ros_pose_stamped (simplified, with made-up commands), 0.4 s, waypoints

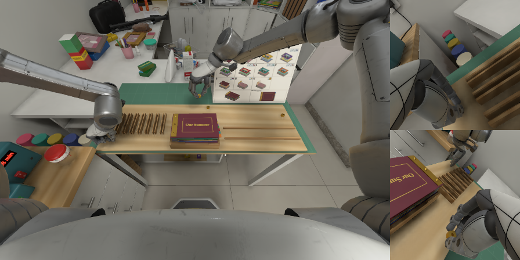R 628 -23 121, 1 0 -100, -21 98 0, 9, tips 17 38 134, 26 64 135, 7 63 135, -11 45 61. L 431 385 23, 0 0 -100, 0 -100 0, 0, tips 18 -43 132, 18 -59 133, 7 -47 79, -11 -44 69. Base. Head 0 55. Camera 127 -1 537, 57 0 -82, 0 -100 0
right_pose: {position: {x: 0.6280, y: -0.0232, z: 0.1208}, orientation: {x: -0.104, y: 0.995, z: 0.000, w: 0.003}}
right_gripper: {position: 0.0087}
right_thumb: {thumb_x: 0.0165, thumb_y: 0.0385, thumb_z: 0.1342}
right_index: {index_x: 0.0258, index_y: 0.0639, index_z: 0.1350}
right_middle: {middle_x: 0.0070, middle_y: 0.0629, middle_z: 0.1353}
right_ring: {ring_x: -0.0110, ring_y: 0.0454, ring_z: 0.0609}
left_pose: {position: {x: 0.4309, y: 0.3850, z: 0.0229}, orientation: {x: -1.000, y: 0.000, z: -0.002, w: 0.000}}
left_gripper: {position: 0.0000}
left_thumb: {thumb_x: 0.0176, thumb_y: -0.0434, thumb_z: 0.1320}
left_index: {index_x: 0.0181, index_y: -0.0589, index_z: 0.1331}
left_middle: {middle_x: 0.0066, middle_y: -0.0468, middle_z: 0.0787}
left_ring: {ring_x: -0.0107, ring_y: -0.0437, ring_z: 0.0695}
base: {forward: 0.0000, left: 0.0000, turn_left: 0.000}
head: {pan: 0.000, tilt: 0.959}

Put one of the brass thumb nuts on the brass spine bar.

right_pose: {position: {x: 0.5597, y: 0.0413, z: 0.1467}, orientation: {x: -0.100, y: 0.995, z: 0.004, w: 0.002}}
right_gripper: {position: 0.0000}
right_thumb: {thumb_x: 0.0172, thumb_y: 0.0490, thumb_z: 0.1308}
right_index: {index_x: 0.0247, index_y: 0.0587, index_z: 0.1332}
right_middle: {middle_x: 0.0067, middle_y: 0.0578, middle_z: 0.1328}
right_ring: {ring_x: -0.0109, ring_y: 0.0457, ring_z: 0.0603}
left_pose: {position: {x: 0.4305, y: 0.3856, z: 0.0177}, orientation: {x: -1.000, y: 0.003, z: 0.001, w: -0.006}}
left_gripper: {position: 0.0039}
left_thumb: {thumb_x: 0.0167, thumb_y: -0.0375, thumb_z: 0.1342}
left_index: {index_x: 0.0170, index_y: -0.0656, index_z: 0.1352}
left_middle: {middle_x: 0.0065, middle_y: -0.0468, middle_z: 0.0789}
left_ring: {ring_x: -0.0107, ring_y: -0.0440, ring_z: 0.0682}
base: {forward: 0.0000, left: 0.0005, turn_left: 0.000}
head: {pan: -0.001, tilt: 0.958}
